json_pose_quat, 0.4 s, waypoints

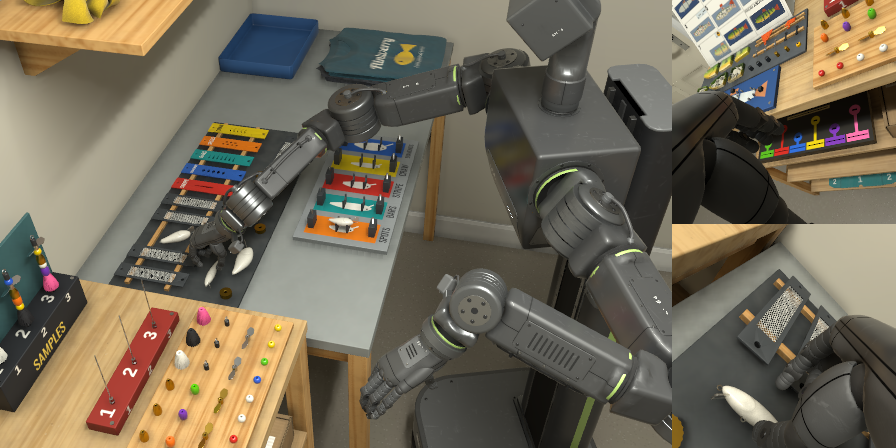R 689 -115 865, 3 -1 -100, 95 -30 3, 16, tips 12 19 104, 13 60 105, 5 36 62, -8 34 55, -18 34 49. L 381 390 1072, 0 0 -100, -99 -17 0, 81, tips 13 10 103, 18 -89 104, 3 -90 105, -11 -90 102, -24 -88 86. Base. Camera 519 1006 1963, -7 -74 -67, -99 11 -2
{"right": {"position": [0.689, -0.115, 0.865], "rotation": [0.014, 0.806, 0.592, 0.007], "gripper": 0.016, "thumb": [0.012, 0.019, 0.104], "index": [0.013, 0.060, 0.105], "middle": [0.005, 0.036, 0.062], "ring": [-0.008, 0.034, 0.055], "little": [-0.018, 0.034, 0.049]}, "left": {"position": [0.381, 0.390, 1.072], "rotation": [0.000, -0.765, 0.644, 0.001], "gripper": 0.081, "thumb": [0.013, 0.010, 0.103], "index": [0.018, -0.089, 0.104], "middle": [0.003, -0.090, 0.105], "ring": [-0.011, -0.090, 0.102], "little": [-0.024, -0.088, 0.086]}, "base": [0.000, 0.000, 0.000]}

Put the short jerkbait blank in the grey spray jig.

{"right": {"position": [0.690, -0.114, 0.843], "rotation": [0.013, 0.804, 0.595, 0.010], "gripper": 0.014, "thumb": [0.012, 0.022, 0.104], "index": [0.013, 0.057, 0.105], "middle": [0.005, 0.037, 0.062], "ring": [-0.008, 0.034, 0.056], "little": [-0.017, 0.033, 0.050]}, "left": {"rotation": [0.001, -0.765, 0.644, 0.002]}}
